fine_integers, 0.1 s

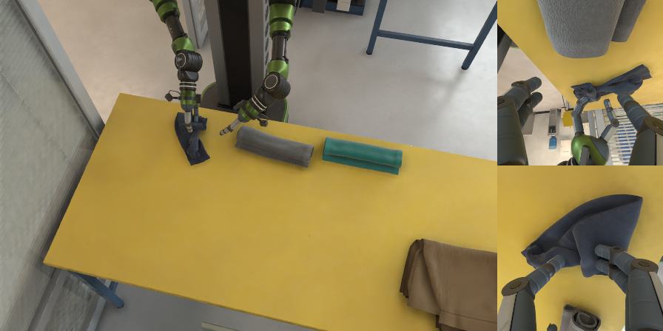R 435 -40 847, 29 5 -96, -94 -15 -29, 42, tips 0 -30 146, 12 29 147, -12 29 147. L 408 108 876, -3 -62 -78, 97 -21 13, 106, tips 0 62 145, 12 -61 147, -12 -61 147. Base. Camera 1323 444 2328, -45 -14 -88, -24 97 -3
43461,-3972,84686,-22084,18803,-2732,4186,0,-3024,14558,1152,2867,14669,-1151,2877,14672,40770,10776,87602,20375,15683,-5799,10567,0,6200,14547,1152,-6064,14687,-1151,-6089,14682,0,0,0

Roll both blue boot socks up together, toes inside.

43310,-4048,86054,-22172,18863,-2722,4376,0,-3140,14558,1152,2913,14667,-1152,2909,14670,40784,10783,87597,20375,15682,-5796,10620,0,6276,14514,1151,-6102,14680,-1152,-6127,14675,-9,0,0
